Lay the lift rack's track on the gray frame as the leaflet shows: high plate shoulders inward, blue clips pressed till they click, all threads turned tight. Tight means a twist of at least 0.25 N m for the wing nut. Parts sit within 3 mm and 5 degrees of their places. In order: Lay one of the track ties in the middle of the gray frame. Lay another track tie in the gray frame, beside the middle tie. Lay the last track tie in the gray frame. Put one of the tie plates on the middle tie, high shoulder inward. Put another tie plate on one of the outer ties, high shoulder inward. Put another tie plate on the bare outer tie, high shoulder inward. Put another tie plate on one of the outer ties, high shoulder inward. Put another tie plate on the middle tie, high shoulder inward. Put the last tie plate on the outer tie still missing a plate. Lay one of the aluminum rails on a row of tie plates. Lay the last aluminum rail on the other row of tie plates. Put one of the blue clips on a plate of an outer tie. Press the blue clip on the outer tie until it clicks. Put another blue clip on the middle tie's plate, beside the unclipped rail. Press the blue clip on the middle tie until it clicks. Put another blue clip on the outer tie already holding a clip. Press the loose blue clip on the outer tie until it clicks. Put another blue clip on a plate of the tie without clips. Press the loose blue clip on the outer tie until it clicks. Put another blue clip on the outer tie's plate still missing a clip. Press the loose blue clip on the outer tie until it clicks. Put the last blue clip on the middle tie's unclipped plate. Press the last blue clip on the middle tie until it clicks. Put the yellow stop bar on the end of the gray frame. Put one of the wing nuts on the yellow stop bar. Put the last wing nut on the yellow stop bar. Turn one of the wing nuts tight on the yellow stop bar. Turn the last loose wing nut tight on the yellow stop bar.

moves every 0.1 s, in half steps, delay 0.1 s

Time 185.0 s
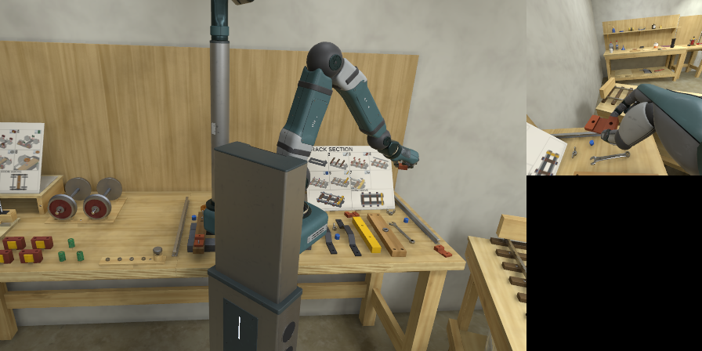C522 R638616578519570568596500473014t514527624i515567625m507545563e544520520

B475502424
B477502429
R500500500 B479502435
B481502441
R501500501 B483501449
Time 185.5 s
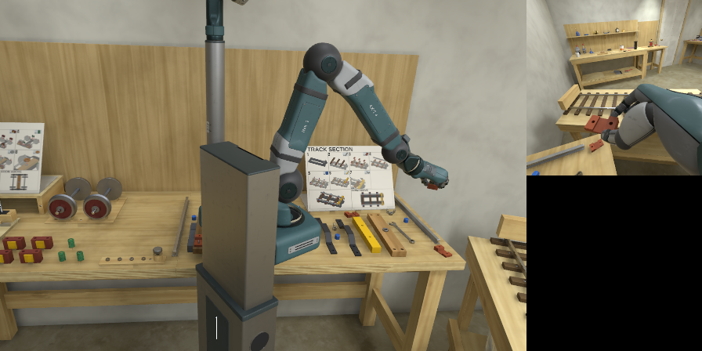C522 R646616535536570561586500449014t514527624i515567625m507545563e540520503

B486501457
B489501465
B492501473
R499500501 B495501483
R500500503 B497501492
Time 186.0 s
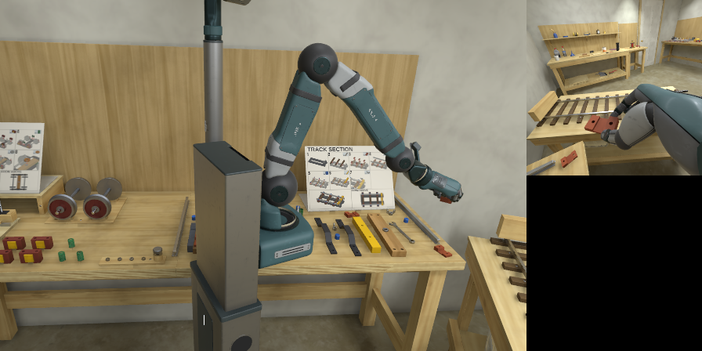C522 R646616513544570556578500438014t514527624i515567625m507545563e535520495

B495501496
B488501494
B479501489
R494496497 B468501485
B459501482
